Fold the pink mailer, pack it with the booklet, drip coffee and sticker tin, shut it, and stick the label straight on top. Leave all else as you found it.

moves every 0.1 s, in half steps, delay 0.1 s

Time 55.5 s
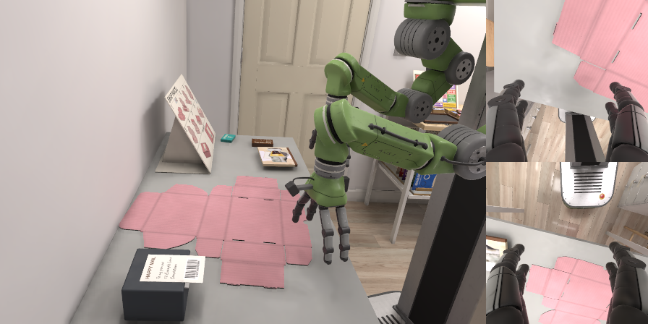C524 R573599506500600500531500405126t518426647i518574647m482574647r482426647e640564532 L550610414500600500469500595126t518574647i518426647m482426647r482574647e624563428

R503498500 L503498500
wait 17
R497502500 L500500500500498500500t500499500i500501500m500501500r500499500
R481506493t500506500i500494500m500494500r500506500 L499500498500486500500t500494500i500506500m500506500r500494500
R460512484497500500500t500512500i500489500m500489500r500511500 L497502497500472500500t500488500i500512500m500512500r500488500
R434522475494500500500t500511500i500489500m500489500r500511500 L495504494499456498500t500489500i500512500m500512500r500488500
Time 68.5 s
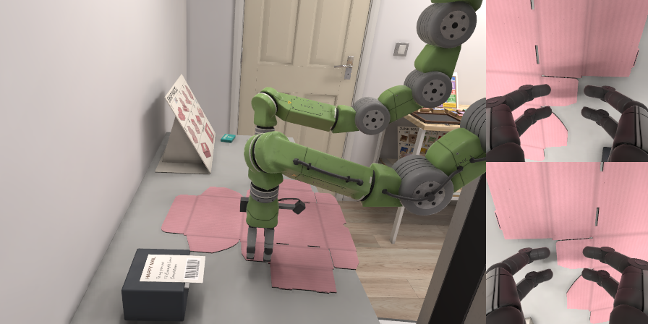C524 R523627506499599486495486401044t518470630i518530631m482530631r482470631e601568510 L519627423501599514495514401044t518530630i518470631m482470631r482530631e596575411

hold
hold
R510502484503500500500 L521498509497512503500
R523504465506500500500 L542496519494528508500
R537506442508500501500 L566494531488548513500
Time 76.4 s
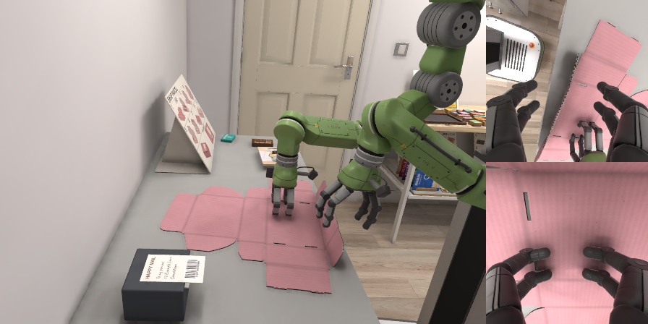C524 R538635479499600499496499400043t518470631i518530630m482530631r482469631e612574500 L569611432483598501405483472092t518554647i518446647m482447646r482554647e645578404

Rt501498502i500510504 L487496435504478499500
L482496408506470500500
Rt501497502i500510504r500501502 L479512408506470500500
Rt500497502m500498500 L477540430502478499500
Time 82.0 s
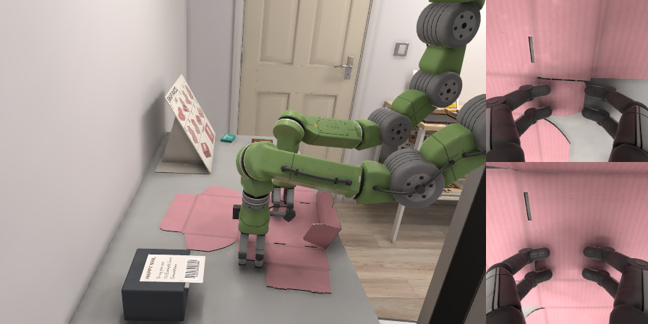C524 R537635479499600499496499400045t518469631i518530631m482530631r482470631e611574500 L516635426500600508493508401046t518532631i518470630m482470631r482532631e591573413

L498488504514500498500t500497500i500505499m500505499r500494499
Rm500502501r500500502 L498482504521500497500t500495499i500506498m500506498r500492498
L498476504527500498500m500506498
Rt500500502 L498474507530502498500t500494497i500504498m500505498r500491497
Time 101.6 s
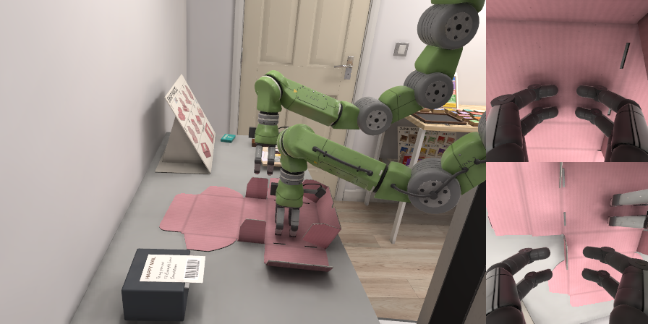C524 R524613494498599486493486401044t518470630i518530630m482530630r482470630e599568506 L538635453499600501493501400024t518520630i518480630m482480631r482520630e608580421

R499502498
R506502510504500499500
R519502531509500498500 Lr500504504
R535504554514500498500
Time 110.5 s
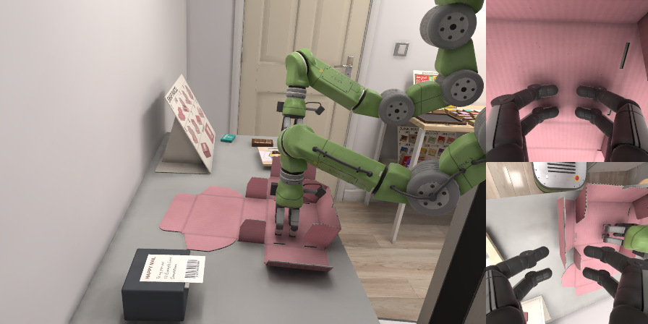C524 R540596508492597476495476403042t518470632i518529631m482529632r482471632e616562511 L538635453499600501493501400024t518520630i518480631m482481631r482520631e608581421

R452486483516502513500i500494499m500494499r500506499
R471494493509502508500t500504499i500495499m500495499r500505499
R487496498504500505500t500505500
R496500498t500504500i500499500m500499500r500501500
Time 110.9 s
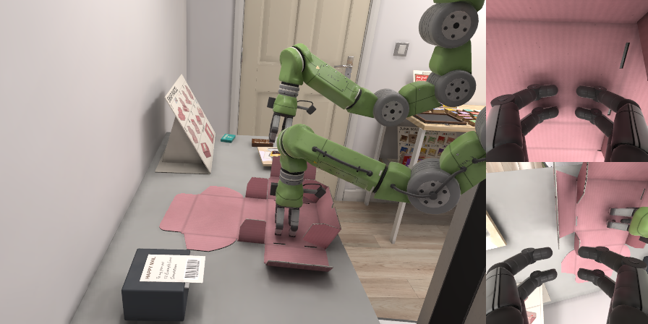C524 R533594506486598484495483402031t518475631i518522630m482522630r482478630e612562510 L538635453499600501493501400024t518520630i518480630m482480630r482520630e608581421

R497502500500500500500t500505498i500496498m500496498r500504498
Rt500501500i500499500m500499500r500501500
Rt500501499i500496499m500496499r500504499
R488506492501500502500t500500501i500501501m500501501r500499501 Lt501502502
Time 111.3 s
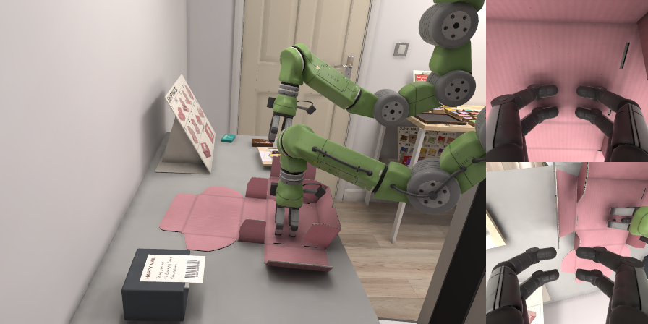C524 R533594506486598484495483402026t518478630i518520630m482520630r482480630e612562510 L538635453499600501493501400024t518520630i518480630m482480630r482520630e608581421

R473514484504500505500 Lm500499501
R454528474508502506500
R440546467512504511500
R436558462516504515500
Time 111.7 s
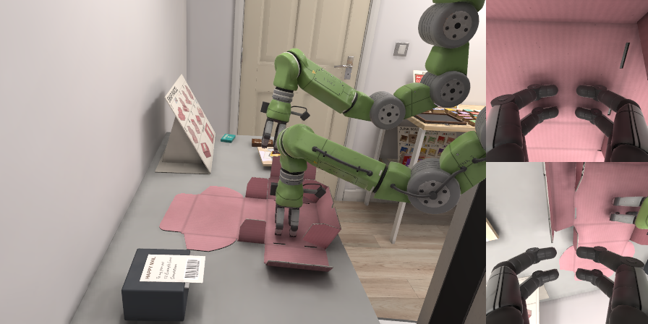C524 R524600501481598490494489401026t518479631i518521630m482521630r482479630e608565508 L538635453499600501493501400024t519520630i518480630m482480631r482520630e608581421

R439564463517504517500 Lt500503502
R447572469514504517500
R458578478511502517500
R471574488507502515500
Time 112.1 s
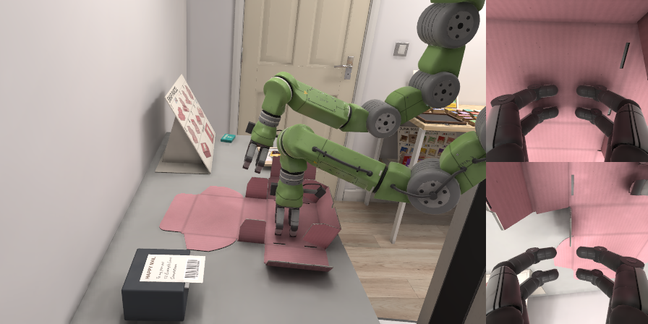C524 R512615495471596501493499400026t518479631i518521630m482521630r482479630e605570504 L538635453499600501493501400024t519520630i518480630m482480631r482520630e608581421

R483562496503500510500t500501500 Lm500498501r500503504
R493544501t500506500i500495500m500495500r500505500 Li500486508
R497524500500500503500 Lt499503502
R497512500i500495500m500495500r500505500
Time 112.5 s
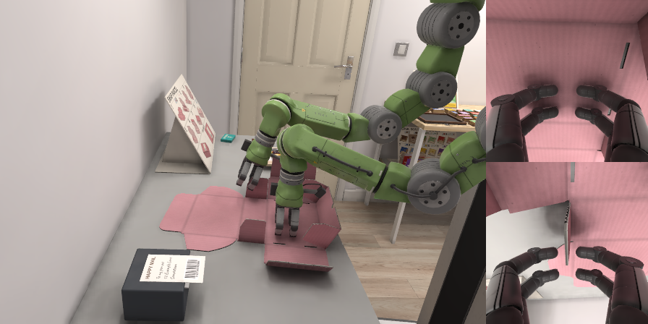C524 R510624495467594503493501400018t518483631i518518630m482518631r482482631e606573503 L538635453499600501493501400024t519520630i518480630m482480631r482520630e608581421

R500506500t500503500i500495500m500495500r500505500
Ri500495500m500495500r500505500
Rt500503500i500495500m500495500r500505500 Lr500504504
Rt500503500i500495500m500495500r500505500
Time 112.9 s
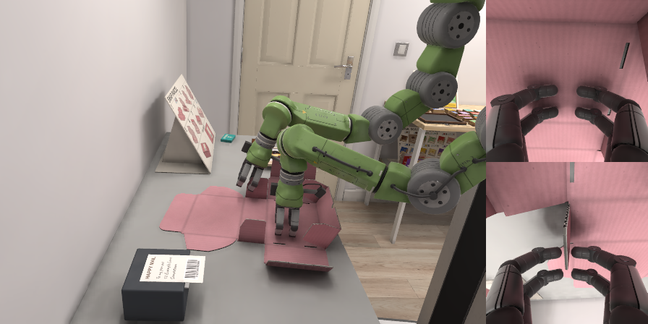C524 R510625495466594503493500400010t518486631i518512630m482512631r482488631e607573503 L538635453499600501493501400024t518520630i518480630m482480631r482520630e608581421

Rt500504500i500495500m500495500r500505500
R497502497t500504500i500495500m500495500r500505500
R498502494t500504500i500495500m500495500r500505500
R502496493t500502500 Lt500502503
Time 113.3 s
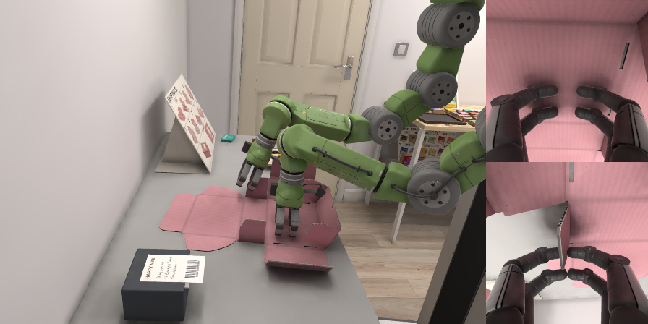C524 R510625494466594503493500400001t518491631i518507631m482507631r482493631e606573503 L538635453499600501493501400024t518520630i518480630m482480631r482520630e608581421

R507490496500500503500t500505496i500491494m500491494r500509494
R517484499500500506500t500511491i500483487m500484487r500516487 Lt501502503
R527478498500500506500t500514488i500478481m500479482r500521482
R534476497501500507500i500479482 Lt501502502
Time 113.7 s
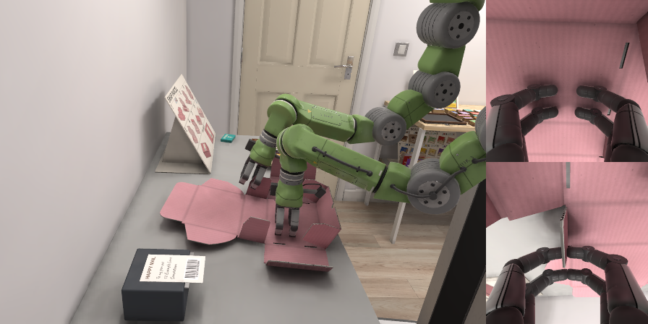C524 R513621493463593503493500400000t518492630i518506631m482506630r482494630e612575504 L538635453499600501492501400024t519520630i518479631m482480631r482520630e608581421

R540480497501500507500t500515490i500477482m500477483r500523483 Li500487508
R544484499501500507500
R547490499501500507500
R548498498500500506500i500476481 Lr500505504
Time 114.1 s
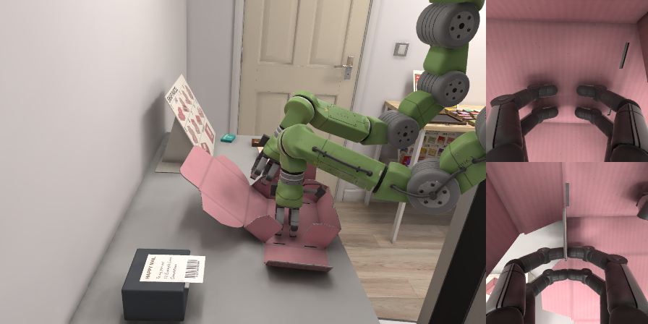C524 R522618493456590503493500400000t518493630i518506631m482506630r482494630e623577505 L538635453499600501492501400024t519520630i518479630m482480631r482520630e608581421

R548506498501500504500
R546512498502500506500
R543516498501500504500 Lt500503502
R534518500500500503500
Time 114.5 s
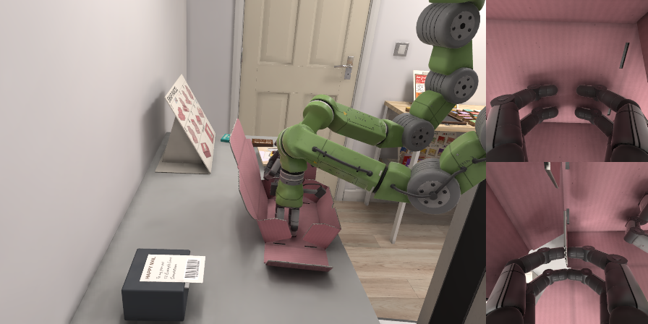C524 R531619492452587504492500400000t518493631i518506631m482506630r482494630e634579507 L538635453499600501492501400024t519520630i518479630m482480631r482520630e608581421

R526518499500500503500
R520520499 Lt499502502
R513522500502500499500 Li500487508
R508522501
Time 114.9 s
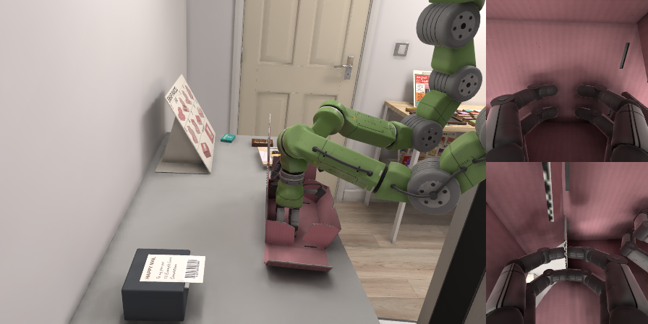C524 R534620492449586504493500400000t518493631i518506631m482505629r482495629e640579508 L538635453499600501492501400024t518520630i518480630m482480631r482520630e608581421

hold
hold
L509510495t500506503i500484508m500496501r500509504
L510484494i500483508m500495501
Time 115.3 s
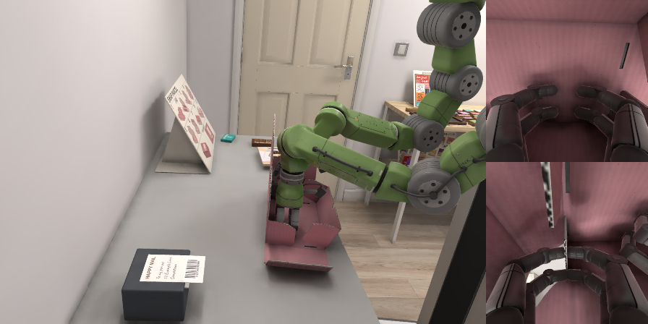C524 R535621492448585504493500400000t518493631i518506631m482505629r482495629e640579508 L538635453499600501492501400027t518522631i518478632m482479631r482521632e608581421

L511448491t500504501i500484506m500498500r500508503
L510416487t500499498i500493500m500500499r500500498
L514406473i500509495r500496497
L518418456i500512494r500495497
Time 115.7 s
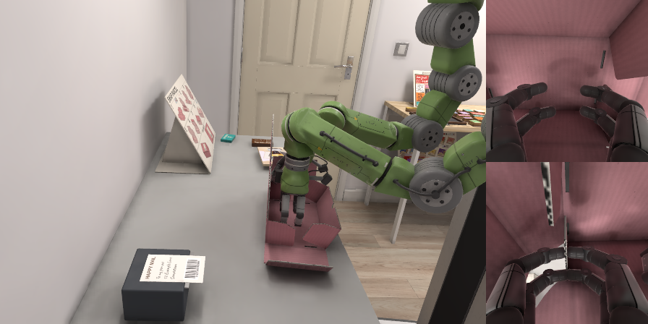C524 R534620492449586504493500400000t518493631i518506631m482505629r482495629e640579508 L541620449499600501493501400042t518524631i518466636m482477631r482526632e609579420

L519448436i500511495
L516480426t500499500r500498499
L509526440
L504562465
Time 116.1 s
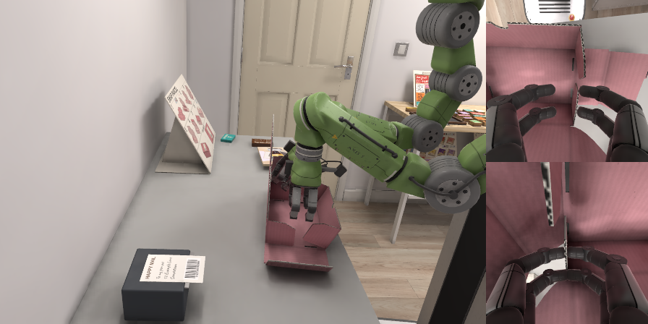C524 R535620492449586504493500400000t518493631i518506631m482505629r482495629e640579508 L544615436499600501493501400030t518523631i518477631m482477631r482523631e614578415

L501566486
L500552497t500499500i500503500m500503500r500497500
L501534502t500497500i500506500m500505500r500495500
L501516502t500496500m500505500r500495500
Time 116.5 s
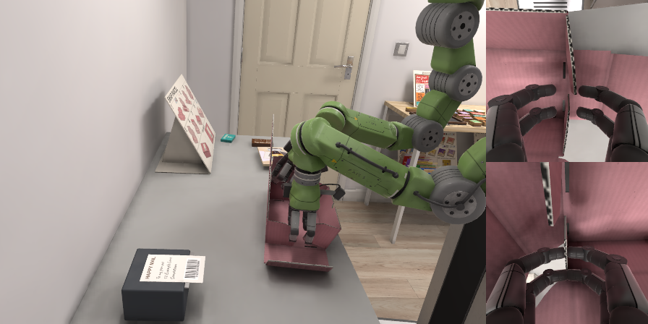C524 R534620492449586504493500400000t518493631i518506631m482505629r482495629e640579508 L544627434500600500493500400027t518522631i518479631m482479631r482521631e616582414

Lt500496500i500506500m500505500r500495500e504480499
L500502500t500497500i500506500m500505500r500495500
Lt500497500i500506500m500505500r500495500
Lt500497500i500506500m500505500r500495500
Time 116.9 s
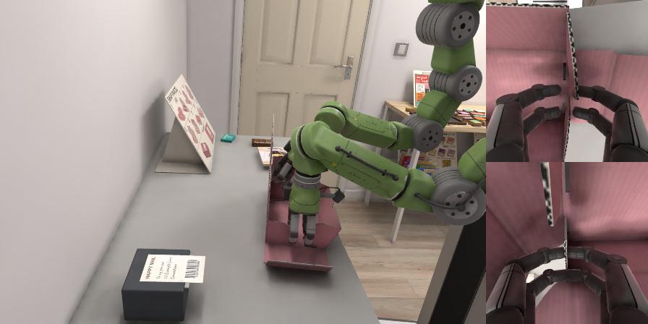C524 R535620492449586504493500400000t518493631i518506631m482505629r482495629e640579508 L544627434500600500493500400015t518517631i518486631m482485631r482515631e616582414

Lt500496500i500506500m500505500r500495500
Lt500496500i500506500m500505500r500495500
Lt500496500i500506500m500505500r500495500
Lt500495500i500505499m500505500r500495500
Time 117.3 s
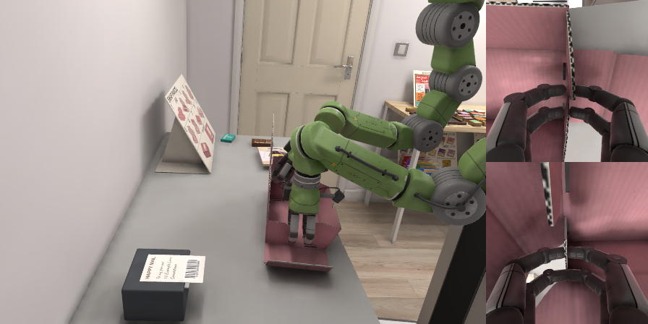C524 R535620492449586504493500400000t518493631i518506631m482505629r482495629e640579508 L544627434500600500493500400004t518513631i518493631m482491631r482509631e616582414

L500506503t500495499m500505500r500495499
L495510504t500500499m500501499r500498499
L495514504t500498498i500506497m500505497r500495497
L494516502t500496497i500510494m500508495r500491495
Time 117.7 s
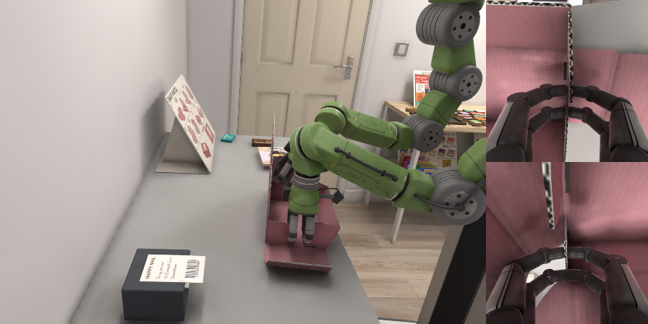C524 R535621492448586504493500400000t518493631i518506631m482505629r482495629e640579508 L543629435499600500493500400000t518511630i518495631m482492630r482508630e616582414

L496518501t500494496i500510493m500510494r500490494
L496520498i500509494
L496522498
L496526498m500509496
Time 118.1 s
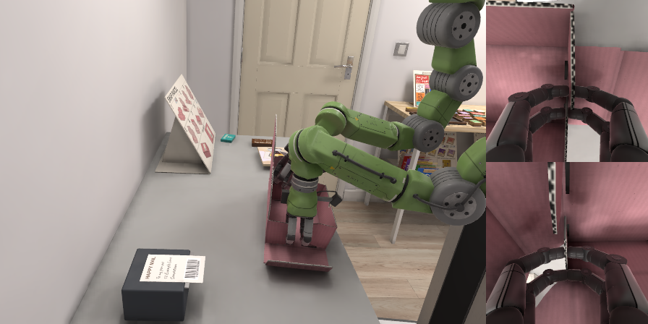C524 R535621492448585504493500400000t518493631i518506631m482505629r482495629e640579508 L543631435499600500493500400000t518511630i518496630m482493629r482507629e615582414

L497528500
L500528500
L502528499
L503528497
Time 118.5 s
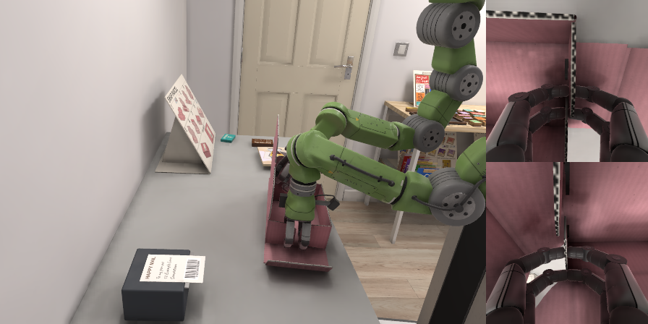C524 R535621492448585504493500400000t518493631i518506631m482505629r482495628e641579509 L542633435498600500493500400000t518511630i518496629m482492629r482507629e615583414

L504528499
L504530499r500491497
hold
hold
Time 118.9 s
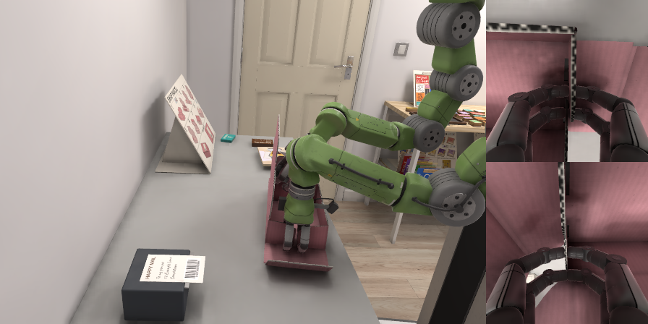C524 R535621492448585504493500400000t518493631i518506631m482505629r482495628e641579508 L542635435498600500493500400000t518511629i518496629m482492629r482507629e615583414

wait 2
Rt500508494i500487491m500488493r500512493
Rt500500499i500499500m500499500r500501500 Lm500510496r500490496
Rt500499500i500501500m500500501r500500501
Rt500498500i500502500m500501501r500499501
Rt500498500i500502500m500502501r500498501
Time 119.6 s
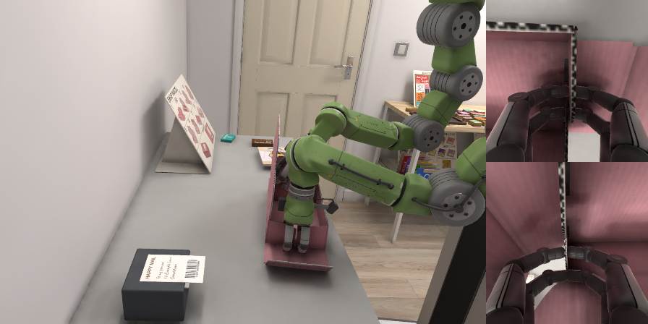C524 R535621492449586504493500400000t518491631i518507632m482505628r482494628e640579508 L542635435499600500493500400000t518511629i518496629m482492629r482507629e615583414

Rt500497500i500502500m500503501r500497501
Rt500492499i500510499m500511502r500491502
Rt500490500i500512499m500518504r500488503
Rt500493500m500520505r500485505
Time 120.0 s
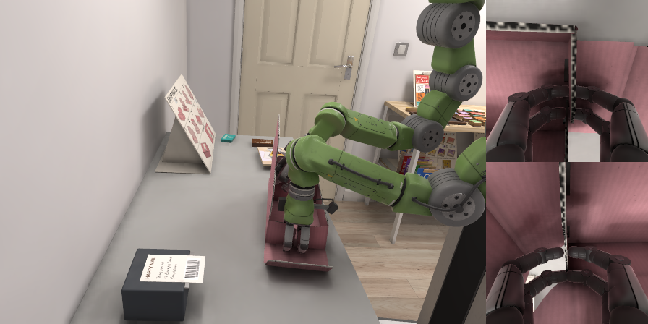C524 R535622492450586504492500400012t518485631i518513631m482509627r482490627e640579508 L542635435499600500493500400000t518511629i518496629m482492629r482507629e615583414

Ri500505500m500510503r500491503
Rm500501500r500497501 L506520498
Rm500497500
hold
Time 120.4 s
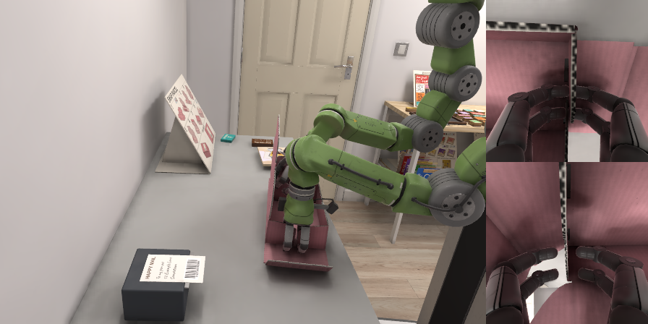C524 R535623492450587504493500400024t518480631i518520631m482523631r482479631e640579508 L542635435499600500493500400000t518511629i518496629m482492629r482507629e615583414

Rm500498500
R500488500
R503466500
R504436499
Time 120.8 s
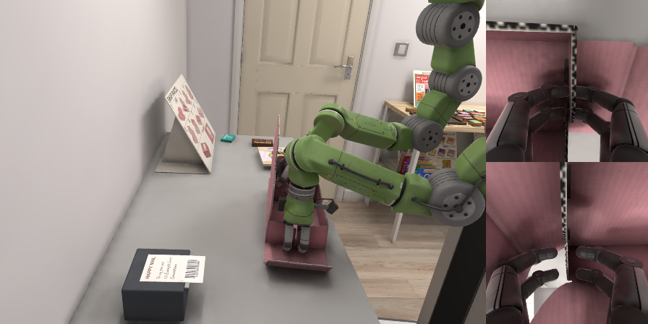C524 R536621492450587504493501400024t518480631i518520631m482520631r482480631e640579508 L542635435499600500493500400000t518511629i518496629m482492629r482507629e615583414

R509408498
R509406498 L506520498500502503500
R506424498 L506518498500500516500
R503452497 L506516498501500517500
